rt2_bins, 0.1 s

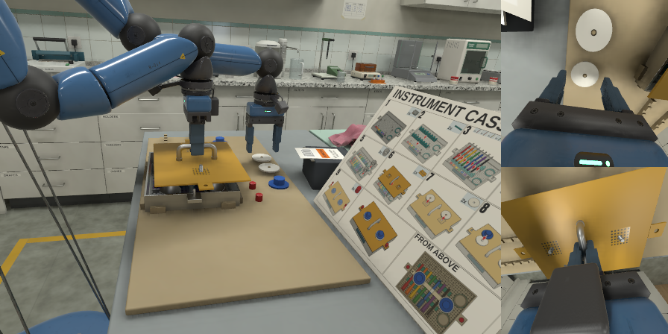R 454 -7 101, 0 0 -100, 4 -100 0, 11. L 648 126 53, 0 0 -100, -100 0 0, 66. Base. Camera 395 -731 355, 23 90 -38, 97 -23 6

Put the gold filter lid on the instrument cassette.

0 127 130 127 127 128 125 254 128 128 128 128 128 128 76 128 128 128
